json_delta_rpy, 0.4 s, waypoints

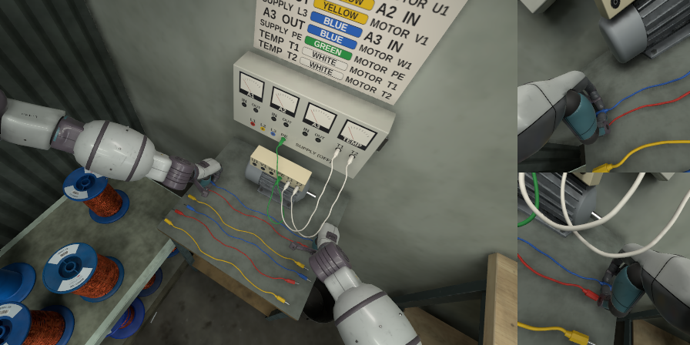R 697 -232 -2, 1 0 -100, 100 -3 1, 0, tips 24 44 133, 27 70 135, 9 54 80. L 702 228 -2, 0 0 -100, -100 0 0, 0, tips 24 -44 133, 27 -70 134, 9 -54 81. Base. Camera 336 -116 879, 49 20 -85, 49 -87 8

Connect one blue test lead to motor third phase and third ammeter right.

{"right": {"position": {"x": 0.0, "y": 0.0, "z": 6.0}, "thumb": {"thumb_x": 1.0, "thumb_y": 5.0, "thumb_z": -2.0}, "index": {"index_x": 1.0, "index_y": -5.0, "index_z": -2.0}, "middle": {"middle_x": 0.0, "middle_y": 1.0, "middle_z": -1.1}}, "left": {"position": {"x": 0.0, "y": 0.0, "z": 6.0}, "rotation": {"roll": 0.1, "pitch": 0.1, "yaw": 0.0}, "thumb": {"thumb_x": 0.9, "thumb_y": -4.2, "thumb_z": -2.1}, "index": {"index_x": 0.6, "index_y": 3.8, "index_z": -1.1}, "middle": {"middle_x": 0.0, "middle_y": -1.0, "middle_z": -2.0}}, "base": {"forward": 0.2, "left": 0.0, "turn_left": 0.0}}
